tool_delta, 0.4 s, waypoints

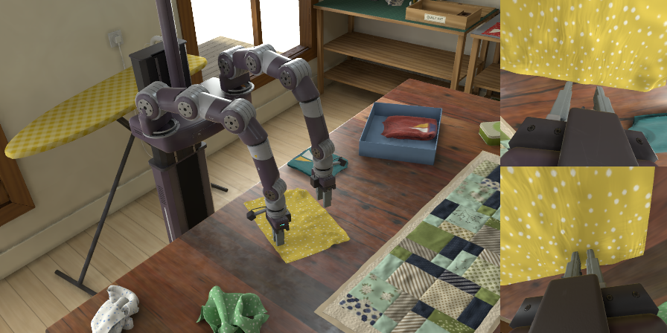R -2 1200 1294, 1 100 0, 34 -1 -94, 14. L 174 1157 1445, 1 100 -1, -37 1 93, 40. Base. Camera 1214, -5 56 83, 100 9 0

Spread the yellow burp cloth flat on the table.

R500500501500500500501 L507579498499500496484 B500500500
